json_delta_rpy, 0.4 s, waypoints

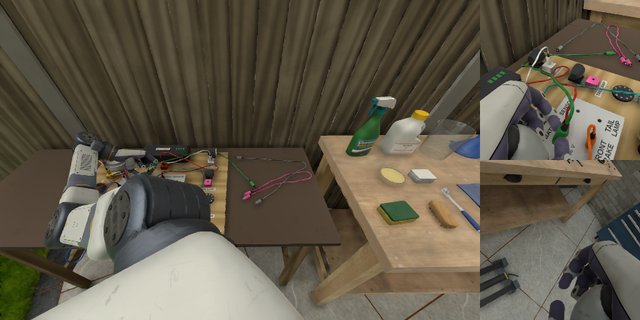R 392 -471 1092, 0 0 -100, 100 0 0, 6, tips 18 32 106, 18 62 108, 7 44 74, -10 40 66, -22 39 59. L 48 668 909, 20 -57 -80, -96 -27 -4, 2, tips 18 -35 106, 19 -59 107, 6 -45 63, -10 -43 56, -22 -42 51. Base. Head 58 43. Camera 93 70 1448, 38 62 -69, 85 -52 0

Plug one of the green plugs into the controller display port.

{"right": {"position": {"x": -0.1, "y": -0.2, "z": -0.3}, "thumb": {"thumb_x": -0.1, "thumb_y": -0.2, "thumb_z": 0.1}, "index": {"index_x": 0.0, "index_y": -0.4, "index_z": -0.4}, "middle": {"middle_x": 0.0, "middle_y": 0.4, "middle_z": -0.2}, "ring": {"ring_x": 0.0, "ring_y": 0.0, "ring_z": -0.4}, "little": {"little_x": 0.0, "little_y": 0.0, "little_z": -0.2}}, "left": {"position": {"x": -2.8, "y": 8.0, "z": -33.5}, "rotation": {"roll": -0.3, "pitch": -0.4, "yaw": 0.0}, "grip": 0.00, "thumb": {"thumb_x": 0.3, "thumb_y": -7.1, "thumb_z": -3.6}, "index": {"index_x": 1.0, "index_y": 5.8, "index_z": -3.0}, "middle": {"middle_x": 0.0, "middle_y": -0.1, "middle_z": 0.0}, "ring": {"ring_x": -0.1, "ring_y": -0.3, "ring_z": -0.2}, "little": {"little_x": 0.6, "little_y": 0.5, "little_z": -0.5}}, "head": {"pan": -0.1, "tilt": 0.0}}
